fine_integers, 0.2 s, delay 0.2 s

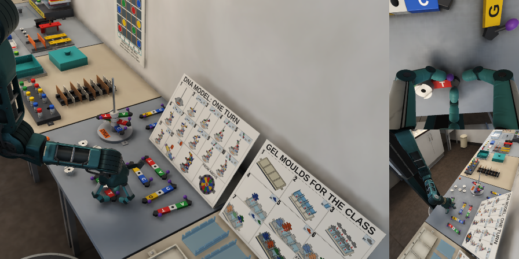R 319 -87 5, -1 0 -100, -56 -83 0, 35, tips 0 -25 136, 22 13 136, -22 13 136. Base. Camera -36 -939 1016, 48 63 -61, 83 -56 8
31903,-8701,499,-30025,9237,107,3457,0,-2531,13642,2243,1295,13648,-2213,1278,13630,0,0,0

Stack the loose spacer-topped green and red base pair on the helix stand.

31904,-8716,-63,-30037,9225,73,2101,0,-1994,13643,1567,836,13650,-1571,938,13630,15,0,-1
